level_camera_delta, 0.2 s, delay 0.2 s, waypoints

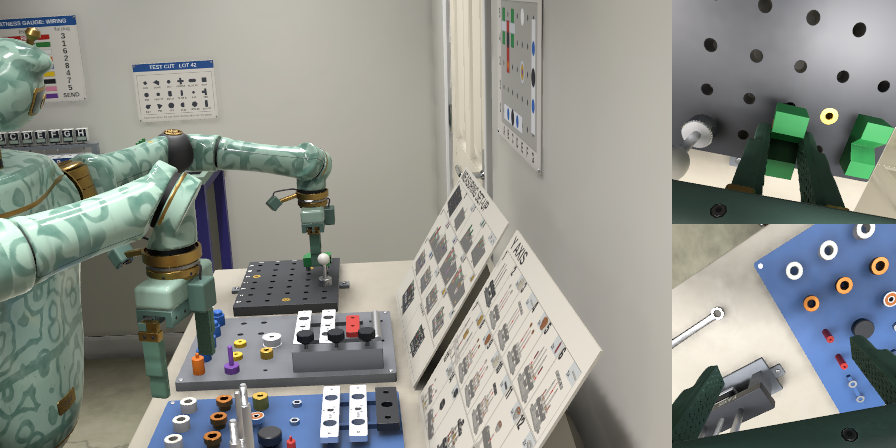R -211 432 946, 0 100 0, 30 0 95, 110. L -75 560 1738, 0 100 0, 2 0 100, 24. Base. Camera 599, -2 27 96, 100 6 0

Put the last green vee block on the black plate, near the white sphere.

R500500500 L500506501501501500476
